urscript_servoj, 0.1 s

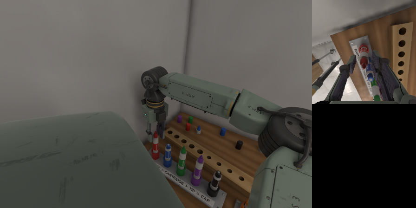R joints -20 110 -86 95 -70 92 19, 406 484 936, 0 0 -100, 99 12 0, 38. Torso joints 612. Base. Camera 198 80 1364, 39 76 -52, 89 -46 0
servoj([-0.3418, 1.9180, -1.4957, 1.6596, -1.2209, 1.6111, 0.3308])
rq_move(174)
set_torso([0.612])
set_base([0.000, 0.000, 0.0000])

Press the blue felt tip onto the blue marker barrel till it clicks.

servoj([-0.3441, 1.9397, -1.4745, 1.6392, -1.1988, 1.6357, 0.3225])
set_base([0.000, 0.000, -0.0001])
